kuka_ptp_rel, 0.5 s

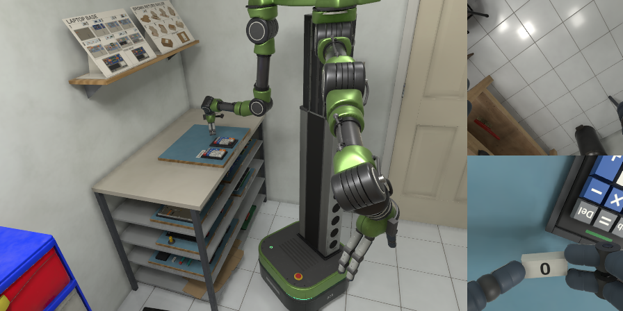R joints 60 -1 92 -34 -68 -120, 243 -608 61, 0 -1 -100, 39 92 -1, 31, tips 0 -24 129, 12 23 130, -12 23 131. L joints 50 78 3 -31 -107 -52, 468 760 334, 0 0 -100, -100 0 0, 126, tips 0 75 145, 12 -74 147, -12 -74 147. Torso joints 810. Base. Camera 931 1069 906, -38 -78 -49, -87 48 -10

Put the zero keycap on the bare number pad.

R: PTP_REL {A1 -9.03, A2 -12.80, A3 10.75, A4 -4.05, A5 -16.53, A6 24.39}
R: GRIP(16.0)
L: PTP_REL {A1 -0.05, A2 0.11, A3 -0.21, A4 0.01, A5 0.06, A6 0.11}
